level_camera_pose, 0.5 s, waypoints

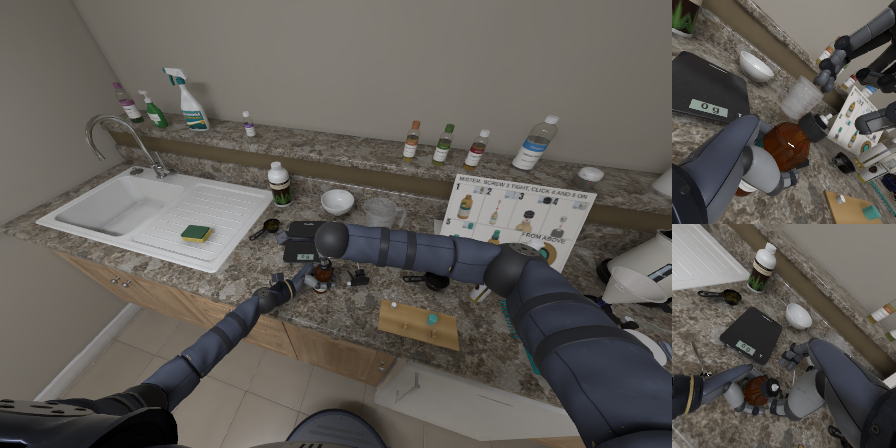R -32 516 392, -7 100 2, 2 -2 100, 50, tips 15 14 124, 24 79 125, 6 79 125, -10 40 66, -22 39 59. L -9 638 395, 97 26 -3, -3 -2 -100, 20, tips 16 -21 124, 21 -59 125, 4 -51 123, -12 -60 121, -28 -74 109. Base. Head 8 45. Camera 1616, 0 71 71, 100 0 0
R492629348493600502502498600050t500500500i500500500m500500500r500500500l500500500 L498660349597526497497498400020t500500500i500500500m500500500r500500500l500500500 B500500500 E500500

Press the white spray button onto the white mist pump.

R492629348493600502502498600065t500477500i493524500m499466463 L498660349597526497497498400005t499490498i499507499m500499500l501501500
